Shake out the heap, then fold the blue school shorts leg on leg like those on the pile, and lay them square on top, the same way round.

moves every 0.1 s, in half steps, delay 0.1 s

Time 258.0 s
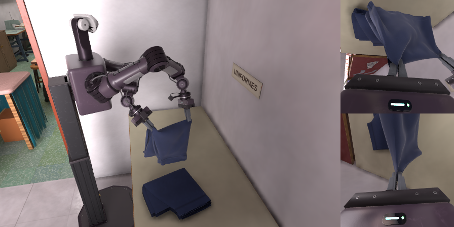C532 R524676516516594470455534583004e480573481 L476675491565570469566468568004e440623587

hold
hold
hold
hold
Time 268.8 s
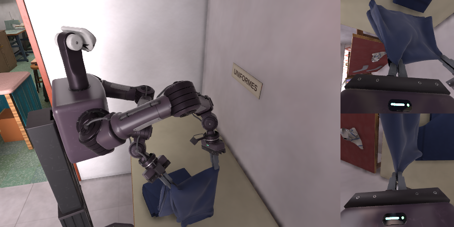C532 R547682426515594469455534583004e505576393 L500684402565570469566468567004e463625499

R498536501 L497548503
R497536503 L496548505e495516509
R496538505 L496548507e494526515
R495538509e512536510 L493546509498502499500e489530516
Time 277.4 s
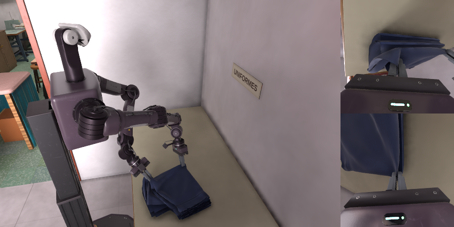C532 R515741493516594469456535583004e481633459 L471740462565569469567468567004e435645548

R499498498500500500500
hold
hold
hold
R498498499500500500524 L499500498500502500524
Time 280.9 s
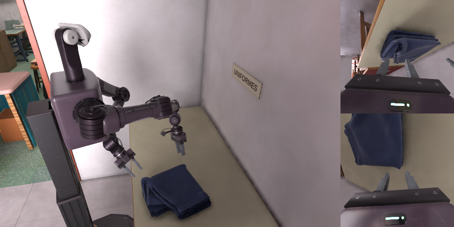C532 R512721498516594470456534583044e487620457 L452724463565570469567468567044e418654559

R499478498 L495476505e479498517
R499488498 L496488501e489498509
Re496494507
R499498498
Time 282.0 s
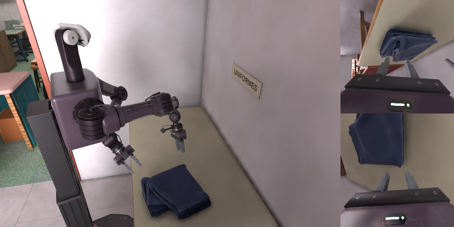C532 R512717498516594470456534583044e487616457 L451720464565570468567468567044e413654563

L518510497e484504506
L528516497
L536520498
R499500498 L542524497500500500484
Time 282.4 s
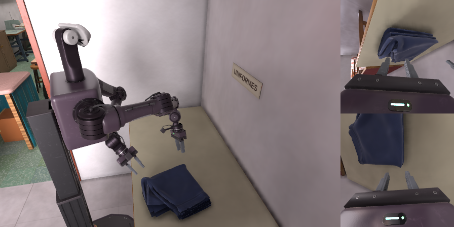C532 R512717498516594470456534583044e487616457 L457723464565569469567468567041e412655563

L545524496500500500477
L543524495
L538520496500500500496
L530516498
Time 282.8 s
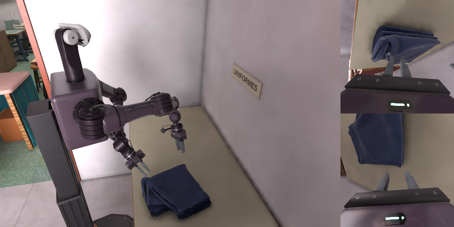C532 R512718498516594470456534583044e487616457 L466728464565569469567468567014e412656561

L521512498
hold
L501500498
hold
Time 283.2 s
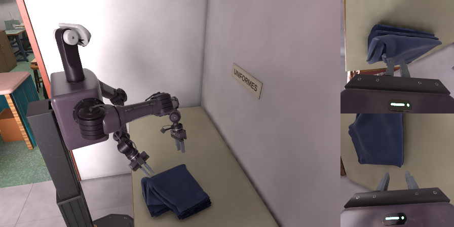C532 R512718498516594470456534583044e487616457 L470730463565569469567468567014e413657560

hold
L499502498
L499504498
L497506497e507498498
L497508497
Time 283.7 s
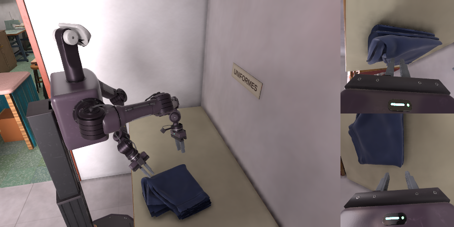C532 R512718498516594470456534583044e487616457 L470731463565569469567468567014e413658559

L497510497
L495512496
L495510496
L497510497
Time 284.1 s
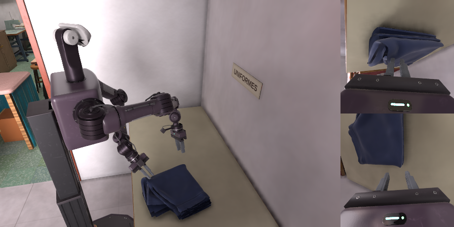C532 R512718498516594470456534583044e487616457 L470734463565569469567468567014e414658559

L497510497
L495510496
L495510496500502500500
L497510497
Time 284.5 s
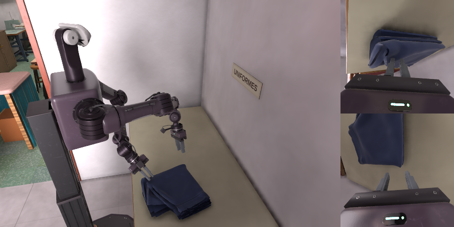C532 R512718498516594470456534583044e487616457 L469736463565569469567468567014e413659558

R499498498 L497510497
L497510497
L497510497
L497510497
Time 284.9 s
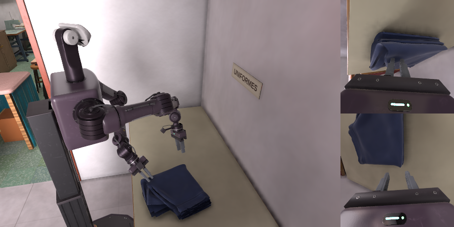C532 R512718498516594470456534583044e487616457 L469738462564569468568468566014e413660557

L497510497
L495512496
L495512496
L495512496
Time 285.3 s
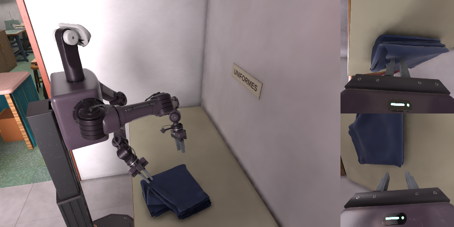C532 R512718498516594470456534583044e487616457 L468741462565569468567468566014e413661555

L497512497
L497510497
L499498498
L498498499
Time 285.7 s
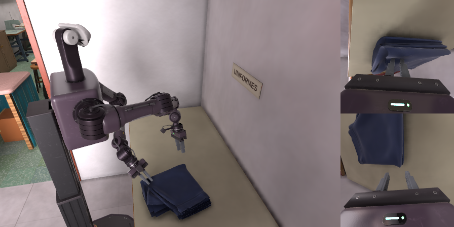C532 R512718498516594470456534583044e487616457 L468742462565569468567468567014e413662555

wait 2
L498500499
hold
L498500499500500500503
L498492499500500500503
L498480501502500501506
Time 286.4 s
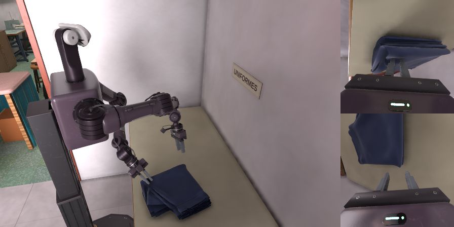C532 R512718498516594470456534583044e487616457 L468742462565569468567468566014e413662555

L499468502
L499458502500500500514
L496456505
L492456508501500498510
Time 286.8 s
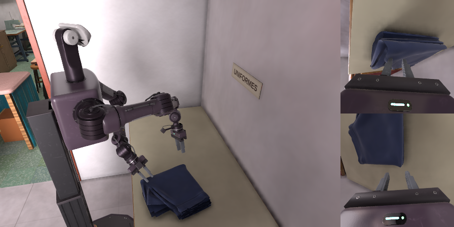C532 R512718498516594470456534583044e487616457 L468736463564570468568468566028e412660558

L485456515e495476526
L479458517500500500510e491474531
L473462523e484474533
L465464528500500500508
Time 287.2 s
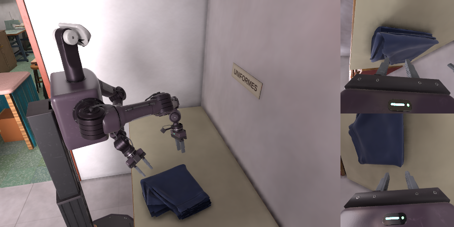C532 R512718498516594470456534583044e487616457 L465726466565569468567467566048e411655564

L463468529
L461474528500500500504
L466480526e461486527
L471486521e457494521
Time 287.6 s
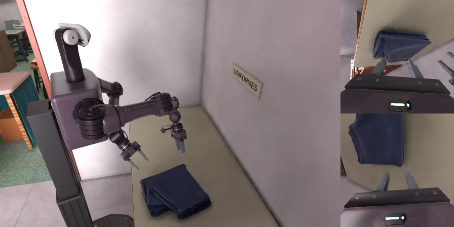C532 R512718498516594470456534583044e487616457 L457719473564570468568468566060e405650571

L482494512e470498512
L493498502
hold
hold
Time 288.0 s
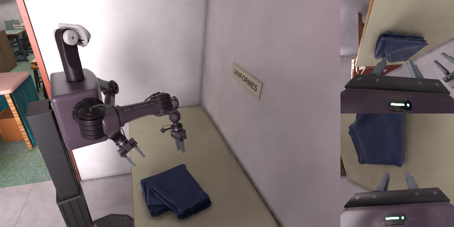C532 R512718498516594470456534583044e487616457 L453717476564569468568468566060e398649574

hold
hold
L497498495
hold
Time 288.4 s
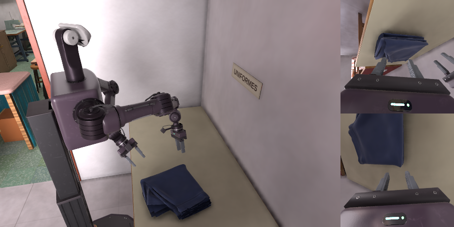C532 R512718498516594470456534583044e487616457 L454717476564569468568468566060e398649574

L497500495
hold
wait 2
B496501500
B486504500
